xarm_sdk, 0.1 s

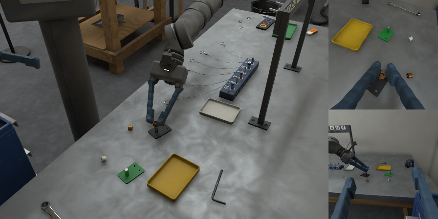R 466 -38 1050, 56 82 -7, 82 -55 15, 124. L 563 318 912, 64 -38 -67, -51 -86 -1, 12. Camera 1202 269 1486, -76 9 -64, 13 99 -2
right.set_servo_cartesian([465.9, -38.2, 1049.6, 115.4, -80.6, 120.5])
right.set_gripper_position(850)
left.set_servo_cartesian([562.8, 317.7, 912.1, -179.6, -48.0, -31.1])
left.set_gripper_position(85)

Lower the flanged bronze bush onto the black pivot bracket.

left.set_servo_cartesian([563.8, 318.0, 909.6, -179.5, -48.0, -31.0])
left.set_gripper_position(0)
